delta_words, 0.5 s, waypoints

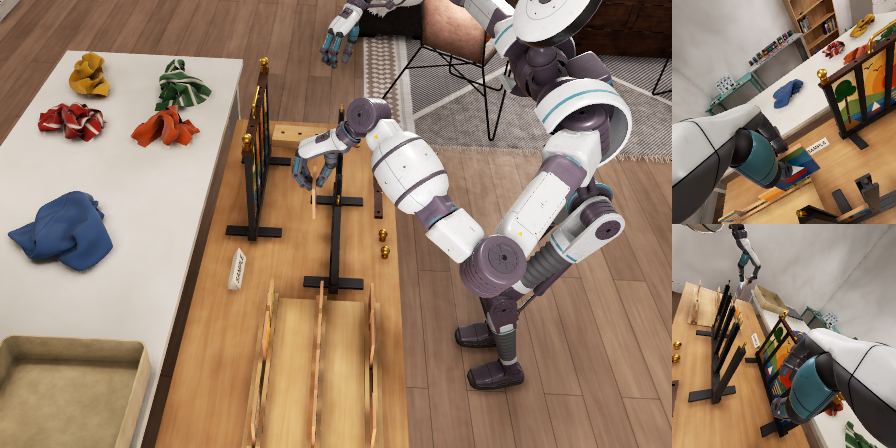R 51 1017 1893, -11 99 -13, -65 -17 -74, 41, tips 21 27 153, 30 88 155, 6 88 154. L -12 1046 1308, -3 100 0, 100 3 -3, 3, tips 21 -47 153, 29 -70 154, 5 -70 154. Base. Camera 1453, 3 67 74, 100 -4 0

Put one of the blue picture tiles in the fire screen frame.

R right 0 tipaway 0 open 1t500500500i500500500m500500501 L right 67 up 48 away 158 tipnear 1 cw 1 tipleft 1 close 3t501483494i500512496m500506497 B500500500
